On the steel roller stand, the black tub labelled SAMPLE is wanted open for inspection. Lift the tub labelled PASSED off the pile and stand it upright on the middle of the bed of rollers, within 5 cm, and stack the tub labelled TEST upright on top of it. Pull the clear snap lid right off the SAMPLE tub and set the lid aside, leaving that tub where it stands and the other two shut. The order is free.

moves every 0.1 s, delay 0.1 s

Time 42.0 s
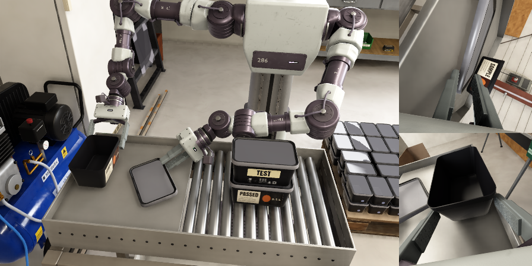C536 R427675469490550414401500512104e440588568 L474681450418547467456412482024e597640458

R504486529505500500500 L512474505501500498500
R505477531509500499500 L510462505501500496500
R504468532512500499500 L509454504502500495500
R504466529512500499500 L508449504502500495500e488478492
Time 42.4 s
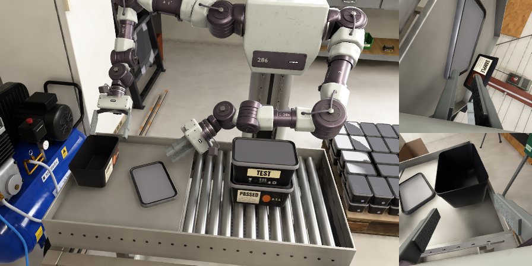C536 R428671480490555417401500512104e443580576 L478673452420550467454413481024e600638455

R503471524510500499500 L508449504502500495500e483476493
R503481516507500499500 L507455503502500495500
R501491508 L505465502502500496500
L503478502
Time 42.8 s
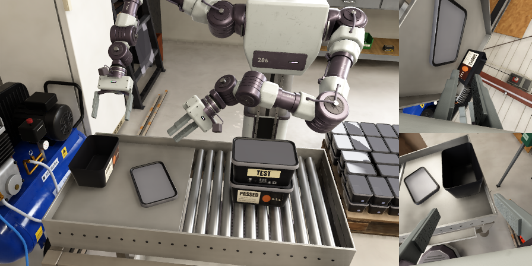C536 R429660489491566425401500512104e450566584 L481654453423555468449416479024e595629453

L502489502
L502496502500500499500
hold
hold
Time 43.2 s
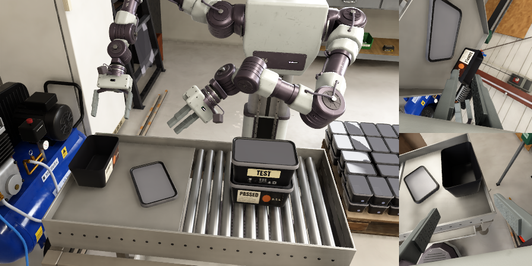C536 R429659489491567426401500512104e451565584 L481648453424557469447418478024e592626452

L501499501
hold
hold
hold
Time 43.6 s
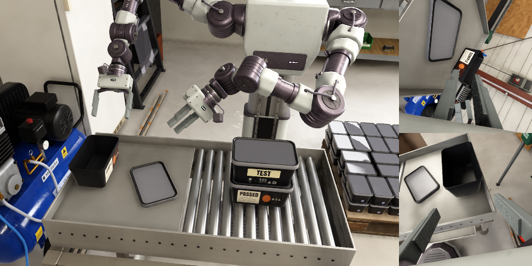C536 R429659489491567426401500512104e451565584 L482648453424557469447418478024e592626452

hold
L502499501
hold
hold
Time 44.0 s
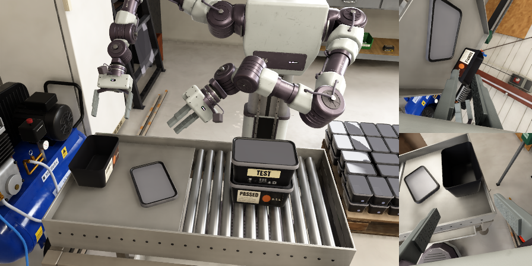C536 R429659489491567426401500512104e451565584 L481648453424557469447418478024e592626452

hold
hold
hold
